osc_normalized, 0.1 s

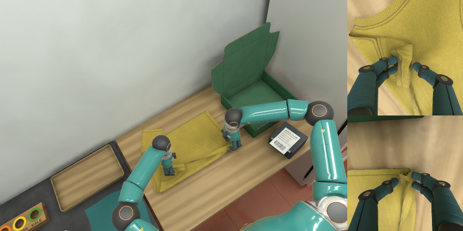R 513 -216 28, 3 1 -100, -100 2 -3, 27, tips 0 -23 145, 12 21 147, -12 22 146. L 579 81 31, 1 0 -100, 85 -52 0, 31, tips 0 25 145, 12 -23 147, -12 -24 147. Base. Camera 76 184 1189, 52 -19 -83, -54 -83 -15

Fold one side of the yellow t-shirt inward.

[0.013, 0.001, 0.002, 0.001, -0.013, 0.001, 0.59, 0.000, 0.007, 0.000, 0.000, 0.000, 0.000, 0.000, -0.007, 0.001, 0.018, -0.010, 0.004, 0.000, 0.000, 0.000, 0.52, 0.000, 0.000, 0.000, 0.000, 0.000, 0.000, 0.000, 0.000, 0.000, 0.000, 0.000, 0.000]
